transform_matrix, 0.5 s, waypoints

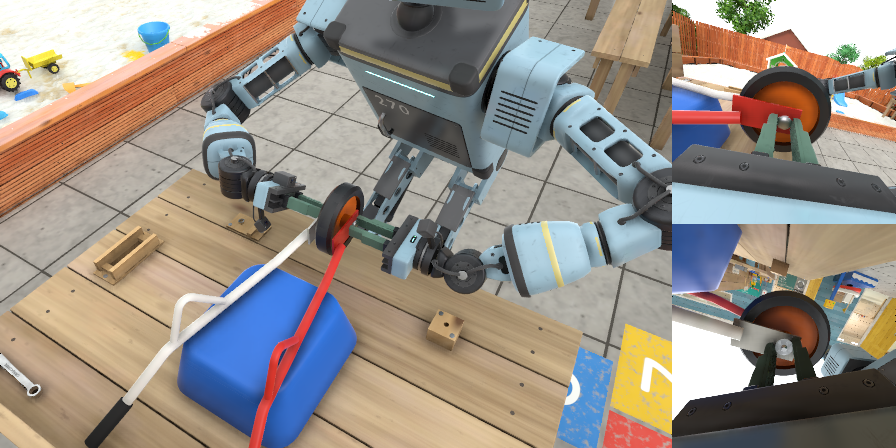R 471 32 133, -16 99 0, -85 -14 -51, 23. L 459 114 133, 16 -99 0, -99 -16 1, 20. Base. Camera 972 479 758, -55 -45 -70, -63 77 0
right matrix: 0.502 -0.850 -0.158 0.471 0.080 -0.137 0.987 0.032 -0.861 -0.508 -0.001 0.133; gripper: 0.023
left matrix: 0.010 -0.988 0.157 0.459 0.002 -0.157 -0.988 0.114 1.000 0.010 0.001 0.133; gripper: 0.020
base: 0.000 0.000 0.000

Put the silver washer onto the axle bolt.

right matrix: 0.501 -0.849 -0.166 0.470 0.084 -0.144 0.986 0.036 -0.861 -0.508 -0.001 0.133; gripper: 0.038
left matrix: 0.010 -0.988 0.157 0.459 0.002 -0.157 -0.988 0.113 1.000 0.010 0.001 0.133; gripper: 0.016
